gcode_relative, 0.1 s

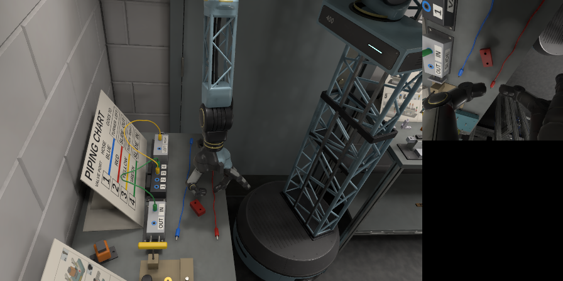R 644 154 115, 6 22 -97, -100 -2 -7, 23, tips 0 -24 158, 30 124 157, 0 22 160, -30 124 157. Camera 958 721 955, -34 -65 -68, -92 38 9

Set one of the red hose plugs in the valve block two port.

G91 G1 X-0.7 Y17.9 Z-4.5 A3.2 B0.8 C-4.0 S23.6
